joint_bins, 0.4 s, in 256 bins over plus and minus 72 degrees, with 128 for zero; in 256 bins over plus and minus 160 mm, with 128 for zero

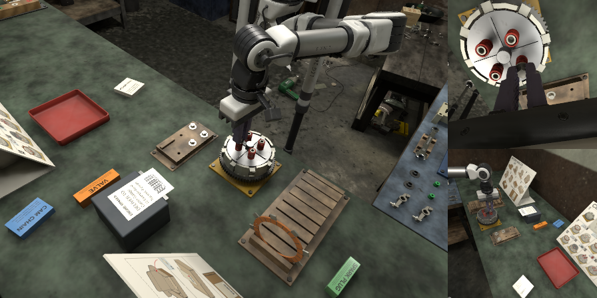R joints -60 111 81 103 67 94 -111, 713 43 121, 0 0 -100, 91 -41 0, 11. Torso joints 544. Base. Camera 1192 152 610, -64 -20 -74, -36 93 7

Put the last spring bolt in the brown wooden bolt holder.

127 131 130 128 125 124 64 0 128 128 128 128
